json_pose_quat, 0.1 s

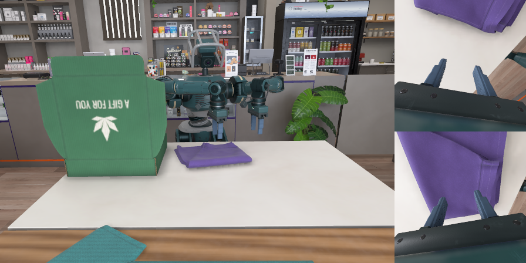R 554 -97 108, -1 0 -100, -100 -2 1, 55. L 552 99 110, -1 1 -100, -100 -2 1, 55. Base. Camera 1609 -460 472, -92 24 -30, 25 97 -2
{"right": {"position": [0.554, -0.097, 0.108], "rotation": [0.001, 0.715, -0.699, -0.003], "gripper": 0.055}, "left": {"position": [0.552, 0.099, 0.110], "rotation": [0.000, 0.714, -0.701, -0.005], "gripper": 0.055}, "base": [0.000, 0.000, 0.000]}

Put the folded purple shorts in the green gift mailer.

{"base": [0.004, -0.003, -0.004]}
